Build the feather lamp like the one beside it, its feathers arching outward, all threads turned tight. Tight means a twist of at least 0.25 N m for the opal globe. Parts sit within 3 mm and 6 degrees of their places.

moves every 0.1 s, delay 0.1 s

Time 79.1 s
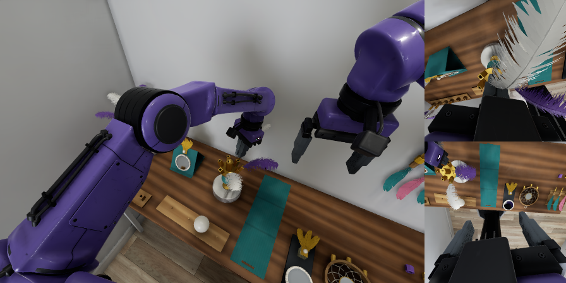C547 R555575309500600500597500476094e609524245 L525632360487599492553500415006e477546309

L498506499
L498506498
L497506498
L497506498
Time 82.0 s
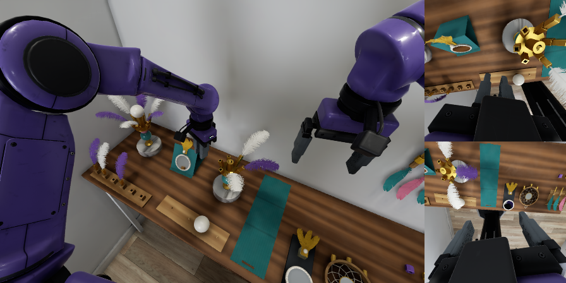C547 R555575309500600500597500476094e609524245 L483627356497600497567500426021e445521301

L418515492504491496500
L418516493504491496500
L419517493504490497500
L420519494504490497500
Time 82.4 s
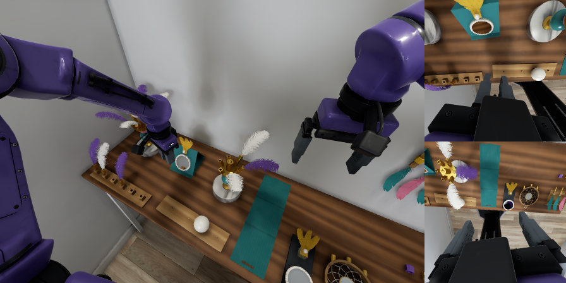C547 R555575309500600500597500476094e609524245 L454632353503600503575500434021e427519296

L420521495504490497500
L420524496505490497500
L421528496505490498500
L425535498505491498500
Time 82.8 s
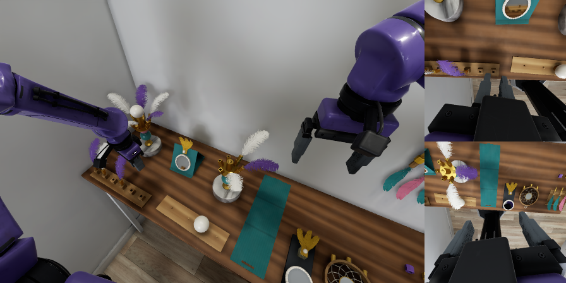C547 R555575309500600500597500476094e609524245 L427640351507599508582499443021e410523292

L432544500504492498500
L446548502503493499500
L465545504e478534512
L482533505502498501500
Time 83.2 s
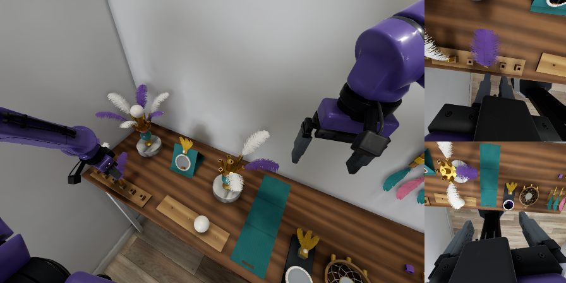C547 R555575309500600500597500476094e610524245 L405655350509599513587499451021e397535293

L494518504
hold
hold
hold
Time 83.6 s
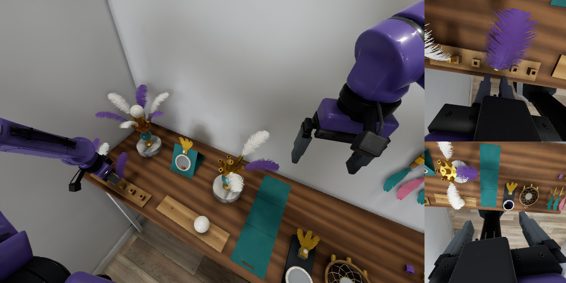C547 R555575309500600500597500476094e609524245 L402662351508599515588500452021e396539295

hold
L500508502
L501516503499499500500
L502523503
